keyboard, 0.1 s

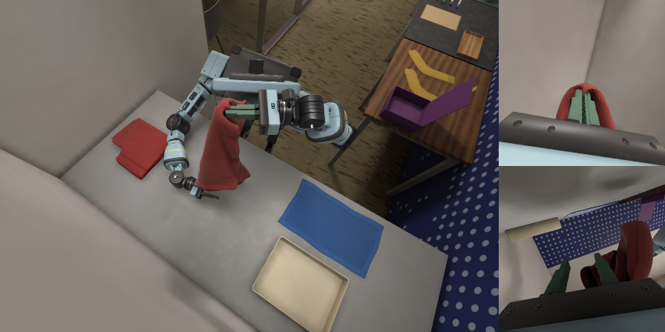R -107 1023 343, 96 0 -28, 28 -2 96, 46. L -31 463 370, -100 -1 -3, -3 1 100, 3. Base. Camera 1907, 3 90 43, 100 -4 0

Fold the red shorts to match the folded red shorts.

L> x3
